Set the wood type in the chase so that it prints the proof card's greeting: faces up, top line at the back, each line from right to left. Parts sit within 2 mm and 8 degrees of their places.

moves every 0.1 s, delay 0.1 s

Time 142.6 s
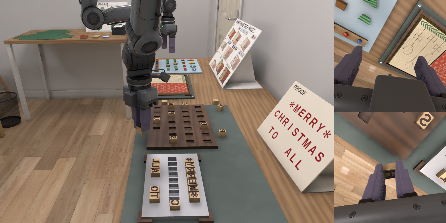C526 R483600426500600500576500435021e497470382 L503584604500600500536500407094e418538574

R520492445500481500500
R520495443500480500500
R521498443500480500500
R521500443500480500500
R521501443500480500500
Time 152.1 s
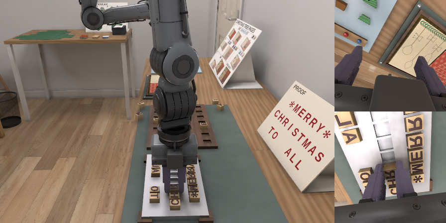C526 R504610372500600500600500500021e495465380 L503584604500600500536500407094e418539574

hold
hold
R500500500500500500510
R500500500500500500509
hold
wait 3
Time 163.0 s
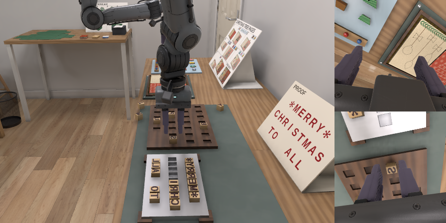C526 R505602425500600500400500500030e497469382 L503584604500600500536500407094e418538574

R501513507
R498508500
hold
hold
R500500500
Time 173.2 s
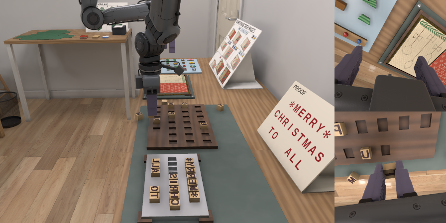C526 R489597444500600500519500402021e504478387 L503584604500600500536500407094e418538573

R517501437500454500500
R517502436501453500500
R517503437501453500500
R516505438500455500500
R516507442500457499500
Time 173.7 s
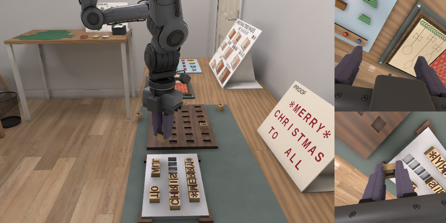C526 R498598409500600500587500451021e495459379 L503584604500600500536500407094e418538573

R513508452500464500500
R510509465499474500500
R506510480500484500500
R502510491500492500500
R501506497
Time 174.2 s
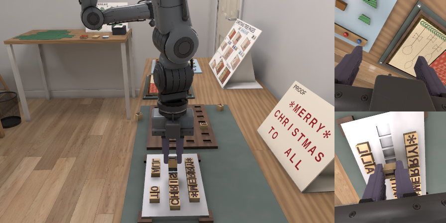C526 R504603389500600500600500500021e494458379 L503584604500600500536500407094e418538574

hold
hold
hold
R500507500
R500513500
R499513500
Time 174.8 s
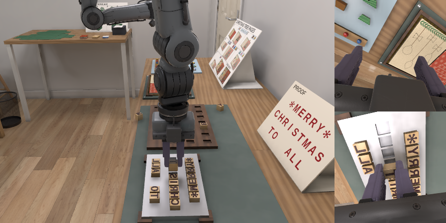C526 R504605389500600500600500501021e495461379 L503584604500600500536500407094e418538574

R500510500
R500508500
R500507500
hold
R500501500
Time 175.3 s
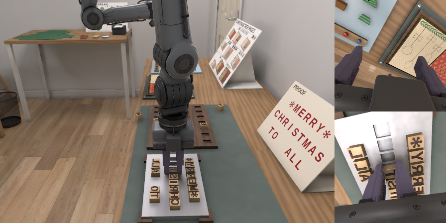C526 R504611389500600500600500501021e497466381 L503584604500600500536500407094e418538574

hold
hold
R500500500500500500510
R500500500500500500509
hold
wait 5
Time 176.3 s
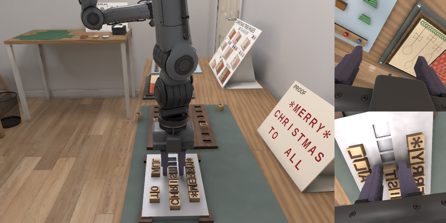C526 R504611389500600500600500501030e497466381 L503584604500600500536500407094e418538574

R500499500
R500492501
R499483503500502500500
R496481510500510500500
R492484522500519500500
R487487537500531500500
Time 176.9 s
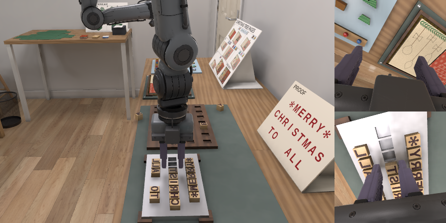C526 R503605391500600500600500494030e495461379 L503584604500600500536500407094e418538574

R483489548500540500500
R480492553500545500500
R480495555500546500500
R480497555500547500500
R480498555500547500500
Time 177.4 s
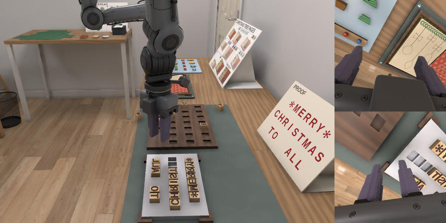C526 R494600416500600500570500428030e496462380 L503584604500600500536500407094e418538574

R480499555500547500500e515530513
R480501555500547500500e517535517
R482502556500547500500e516540521
R479504554500547500500e513544525
R481506553500547500500
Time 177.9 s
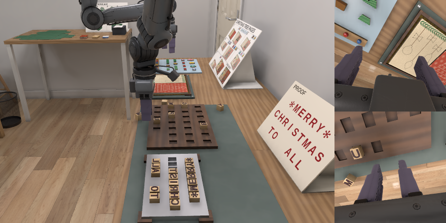C526 R483600447500600500488500401030e503480388 L503584604500600500536500407094e418539574

R482509551500544500500
R485511541500535500500
R489512530500526500500
R494513515500515500500
R497512506500506500500
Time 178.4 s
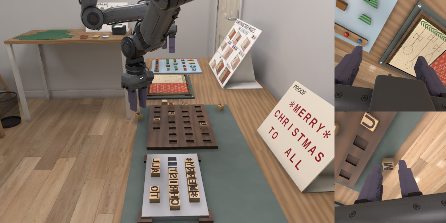C526 R475605471500600500425500434030e504503402 L503584604500600500536500407094e418538574

R500507501
hold
hold
hold
hold
hold
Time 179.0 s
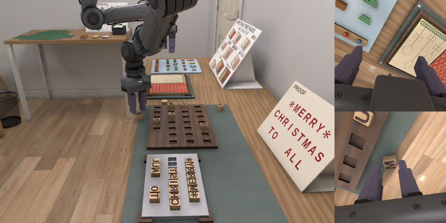C526 R474608473500600500422500438030e503506404 L503584604500600500536500407094e418538574

R500506500
R500511500
R499511500
R499507500500500500482
R500503500
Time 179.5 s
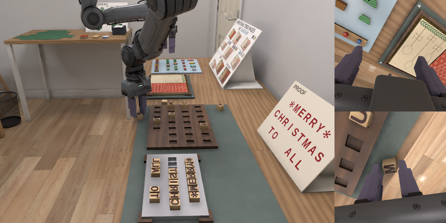C526 R474612473500600500422500438030e503507405 L503584604500600500536500407094e418538574

hold
hold
hold
hold
R500499500
R500490500
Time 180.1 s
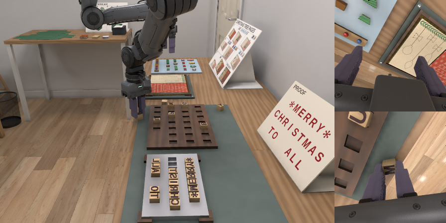C526 R474612473500600500422500438021e503507405 L503584604500600500536500407094e418538574

R500480499
R501476496500501500500
R504478491500502500500e504485489
R509483478500505501500
R514487464500509501500
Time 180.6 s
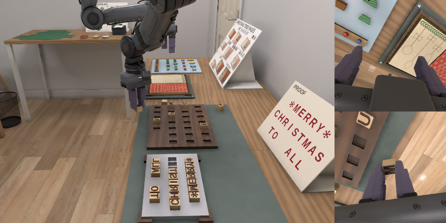C526 R475603471500600500421500439021e504502401 L503584604500600500536500407094e418538574

R517490452500512500500
R520493446500513500500
R522495444501513500500
R522497444500514500500
R522498444500514500500
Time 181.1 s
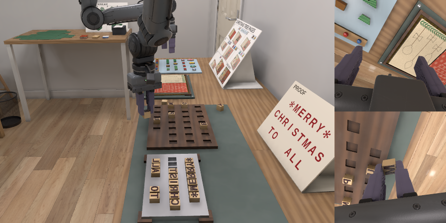C526 R485598445499600500410500457021e500478385 L503584604500600500536500407094e418538573

R522500444500514499500
R522501443500514499500
R522503444500514500500
R521505446500513500500
R519507450500512500500
